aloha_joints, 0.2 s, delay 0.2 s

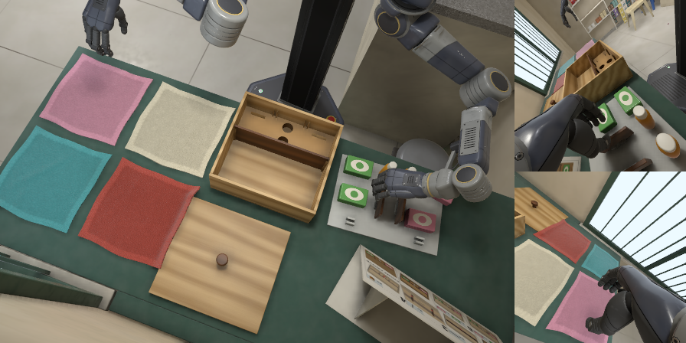R joints -7 105 75 98 -69 -102 -87, 439 -431 243, 0 0 -100, 100 0 0, 62, tips 15 8 125, 21 85 125, 4 86 125, -12 86 122, -28 89 109. L joints 71 78 -76 69 114 -96 -84, 454 376 103, 0 -4 -100, -10 99 -4, 25, tips 15 -27 124, 21 -67 126, 3 -67 125, -13 -67 122, -28 -69 109. Torso joints 512. Base. Camera 949 132 1130, -35 -9 -93, -40 91 7
[1.237, 1.370, -1.331, 1.203, 1.983, -1.672, -1.462, 0.26, 0.015, -0.027, 0.124, 0.021, -0.067, 0.126, 0.003, -0.067, 0.125, -0.013, -0.067, 0.122, -0.028, -0.069, 0.109, -0.125, 1.829, 1.311, 1.714, -1.208, -1.788, -1.510, 0.65, 0.015, 0.008, 0.125, 0.021, 0.085, 0.125, 0.004, 0.086, 0.125, -0.012, 0.086, 0.122, -0.028, 0.089, 0.109, 0.512, 0.000, 0.000, 0.000]

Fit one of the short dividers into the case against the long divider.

[1.218, 1.297, -1.380, 1.139, 1.918, -1.652, -1.590, 0.27, 0.015, -0.026, 0.124, 0.021, -0.068, 0.126, 0.004, -0.067, 0.125, -0.013, -0.067, 0.121, -0.028, -0.069, 0.109, -0.125, 1.830, 1.310, 1.714, -1.209, -1.789, -1.510, 0.65, 0.015, 0.008, 0.125, 0.021, 0.085, 0.126, 0.004, 0.086, 0.125, -0.012, 0.086, 0.122, -0.028, 0.090, 0.109, 0.511, 0.000, 0.000, 0.000]
